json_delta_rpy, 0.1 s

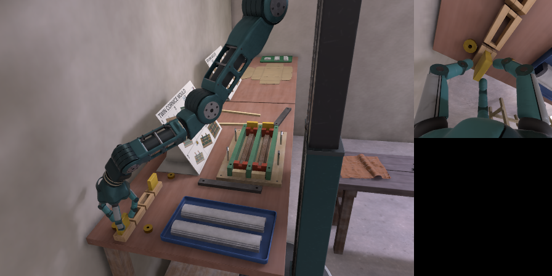R 477 362 64, 0 0 -100, -100 1 0, 44, tips 0 -30 152, 26 15 153, -26 15 152. Base. Camera -6 945 701, 26 -84 -47, -96 -26 -8

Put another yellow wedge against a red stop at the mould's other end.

{"arm": {"grip": 0.28, "thumb": {"thumb_x": 0.0, "thumb_y": 3.9, "thumb_z": 0.1}, "index": {"index_x": -4.3, "index_y": -2.7, "index_z": 0.0}, "middle": {"middle_x": 4.5, "middle_y": -2.3, "middle_z": 0.0}}}
